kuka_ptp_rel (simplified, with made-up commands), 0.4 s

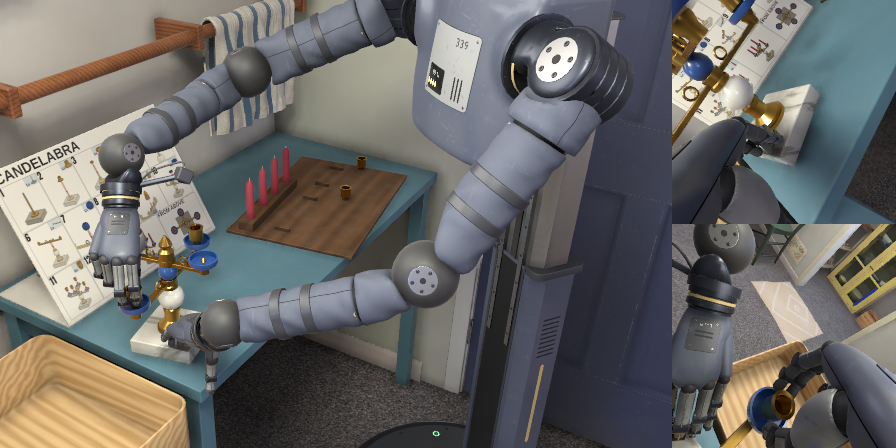R joints 61 27 -75 61 94 -52 -49, 622 -107 182, 0 -1 -100, 34 94 -1, 32, tips 15 23 124, 23 70 125, 6 70 125, -10 40 65, -21 39 59. L joints 33 -1 -41 45 69 -48 -81, 533 -66 32, 12 -16 -98, -9 98 -17, 96, tips 15 12 123, 21 -106 124, 4 -106 125, -13 -107 122, -28 -104 102. Torso joints 847. Base. Camera 735 935 882, -36 -79 -49, -91 40 3

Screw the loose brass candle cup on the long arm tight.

R: PTP_REL {A1 3.84, A2 -12.38, A3 3.58, A4 -25.40, A5 8.02, A6 -21.39, A7 -38.48}
R: GRIP(31.3)
L: PTP_REL {A1 -0.06, A2 0.03, A3 -0.07, A4 0.21, A5 -0.14, A6 0.02, A7 0.21}
L: GRIP(95.9)
